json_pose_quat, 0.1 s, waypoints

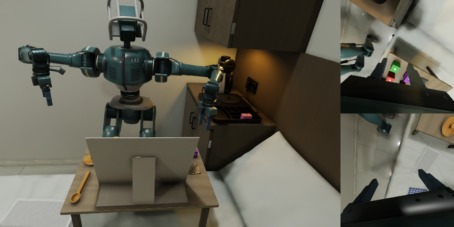R 361 -328 1056, 0 0 -100, 79 61 0, 110. L 328 460 949, 1 -5 -100, 90 43 -1, 54. Base. Camera 1296 263 1494, -89 1 -45, -2 100 7
{"right": {"position": [0.361, -0.328, 1.056], "rotation": [0.000, -0.441, -0.897, 0.000], "gripper": 0.110}, "left": {"position": [0.328, 0.460, 0.949], "rotation": [0.016, 0.533, 0.846, -0.018], "gripper": 0.054}, "base": [0.000, 0.000, 0.000]}

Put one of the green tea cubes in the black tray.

{"right": {"position": [0.361, -0.328, 1.057], "rotation": [-0.002, -0.436, -0.900, 0.001]}, "left": {"position": [0.360, 0.404, 0.923], "rotation": [-0.008, 0.617, 0.787, -0.005]}}
